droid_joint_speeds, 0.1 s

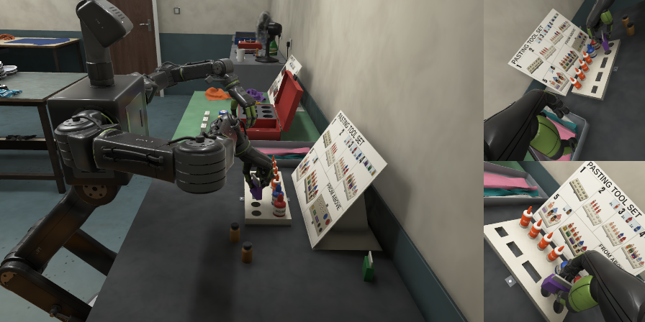R joints 95 32 -98 119 56 -71 76, 449 -36 105, -2 0 -100, 95 31 -2, 13, tips 15 34 124, 23 62 125, 6 62 125, -10 43 56, -22 41 51. L joints 59 83 -46 119 96 -66 -4, 411 310 174, 1 0 -100, -78 63 -1, 43, tips 15 -17 124, 23 -76 126, 7 -76 126, -10 -40 66, -21 -39 60. Torso joints 357. Base. Camera 377 -928 620, 3 90 -44, 100 -2 2

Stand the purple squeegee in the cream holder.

[-0.10, -0.50, 0.04, -0.22, -0.12, -0.52, 0.80, 1.00, 0.000, 0.000, 0.000, 0.000, 0.000, 0.000, 0.000, 0.000, 0.000, 0.000, 0.000, 0.000, 0.000, 0.000, 0.000, 0.00, 0.00, 0.00, 0.00, 0.00, 0.00, 0.01, 0.54, 0.000, 0.000, 0.000, 0.000, 0.000, 0.000, 0.000, 0.000, 0.000, 0.000, 0.000, 0.000, 0.000, 0.000, 0.000, 0.000, 0.000, 0.000, 0.00]
